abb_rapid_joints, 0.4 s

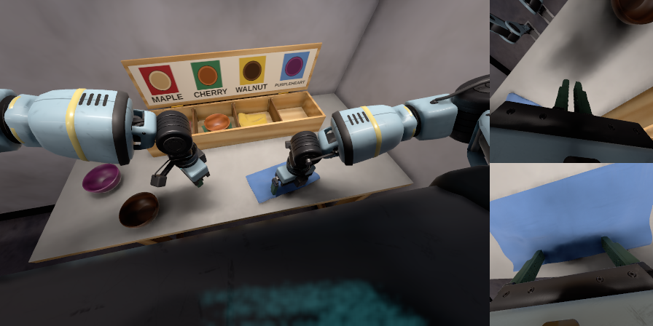R joints 111 46 -123 119 -106 62 66, 379 -222 14, -1 0 -100, 18 -98 0, 110. L joints 120 23 -116 110 93 -67 28, 415 83 97, -1 1 -100, 83 56 0, 11. Torso joints 464. Base. Head -12 55. Camera 147 -14 550, 56 -11 -82, -20 -98 0
T_ROB_R: MoveAbsJ [110.9,46.5,-123.0,119.5,-105.5,62.2,65.9], vmax, fine, tool0;
T_ROB_R: g_MoveTo 109.5;
T_ROB_L: MoveAbsJ [119.8,23.2,-116.0,109.8,92.5,-66.7,27.7], vmax, fine, tool0;
T_ROB_L: g_MoveTo 10.8;
Set_torso [463.6];
Set_base [0.0,0.0,0.0];
Set_head [-11.5,55.4];

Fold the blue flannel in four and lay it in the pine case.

T_ROB_R: MoveAbsJ [110.7,46.4,-123.1,119.4,-105.8,62.0,66.0], vmax, fine, tool0;
T_ROB_R: g_MoveTo 93.2;
T_ROB_L: MoveAbsJ [119.8,23.2,-116.0,109.8,92.6,-66.7,27.7], vmax, fine, tool0;
Set_base [0.1,0.0,0.0];
